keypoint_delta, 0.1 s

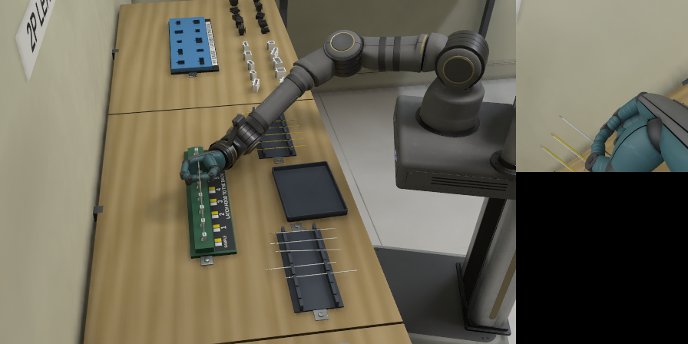R -117 740 884, 13 -14 -98, -99 3 -13, 0, tips 15 33 90, 16 42 91, 6 37 55. Base. Camera 1647, 0 63 78, 100 0 0

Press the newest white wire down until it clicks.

R500509500500500501500500501t501511494i502492495m500500500 B500500500
